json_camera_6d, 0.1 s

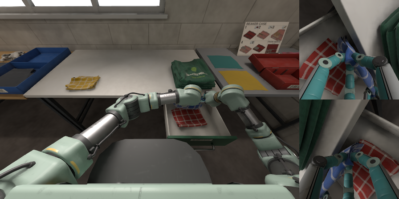R 367 6 678, 1 11 99, 0 99 -11, 3, tips 0 -13 146, 8 4 147, -7 2 148. L 209 6 678, 10 10 99, -3 -99 11, 4, tips 0 14 145, 7 -4 147, -8 -2 147. Base. Head 0 49. Camera 1341, 0 -66 -75
{"right": {"position": [0.367, 0.006, 0.678], "rotation": [1.000, -0.006, -0.007, 0.005, 0.994, -0.108], "gripper": 0.003, "thumb": [0.000, -0.013, 0.146], "index": [0.008, 0.004, 0.147], "middle": [-0.007, 0.002, 0.148]}, "left": {"position": [0.209, 0.006, 0.678], "rotation": [-0.994, 0.039, 0.097, -0.029, -0.994, 0.108], "gripper": 0.004, "thumb": [0.000, 0.014, 0.145], "index": [0.007, -0.004, 0.147], "middle": [-0.008, -0.002, 0.147]}, "base": [0.000, 0.000, 0.000], "head": [0.000, 0.849]}

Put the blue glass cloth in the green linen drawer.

{"right": {"position": [0.367, 0.018, 0.685], "rotation": [1.000, -0.005, -0.008, 0.004, 0.994, -0.107], "gripper": 0.030, "thumb": [0.000, 0.011, 0.131], "index": [-0.023, -0.013, 0.120], "middle": [0.028, -0.015, 0.118]}, "left": {"position": [0.210, 0.018, 0.687], "rotation": [-0.994, 0.039, 0.098, -0.029, -0.994, 0.107], "gripper": 0.027, "thumb": [0.000, -0.008, 0.132], "index": [-0.023, 0.013, 0.120], "middle": [0.025, 0.015, 0.119]}, "base": [0.000, 0.000, 0.000], "head": [0.000, 0.849]}
